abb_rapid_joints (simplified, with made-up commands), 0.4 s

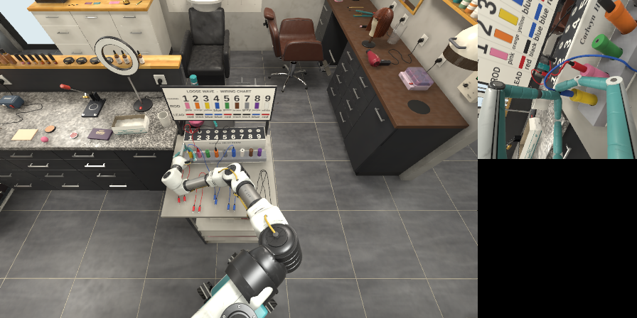R joints 62 22 -102 62 3 -85 -53, 792 -311 1013, 64 -70 -31, -14 29 -95, 3, tips 0 -1 167, 14 -6 169, -6 5 167. Torso joints 532. Base. Head -42 57. Camera 25 -51 2043, 40 -35 -84, -66 -75 0
MoveAbsJ [62.0,21.7,-102.5,62.1,3.2,-85.1,-53.1], v10, fine, tool0;
g_MoveTo 2.9;
Set_thumb [0.0,-0.8,166.5];
Set_index [13.7,-5.6,168.7];
Set_middle [-6.2,4.9,167.2];
Set_torso [532.3];
Set_base [0.0,0.0,0.0];
Set_head [-41.5,57.5];

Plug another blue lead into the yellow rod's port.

MoveAbsJ [61.1,20.9,-103.0,60.3,3.0,-84.2,-52.1], v40, fine, tool0;
g_MoveTo 0.0;
Set_thumb [0.0,4.9,164.0];
Set_index [0.2,0.1,162.7];
Set_middle [0.3,-0.2,163.7];
Set_base [-0.1,-0.2,0.0];
Set_head [-41.4,57.5];
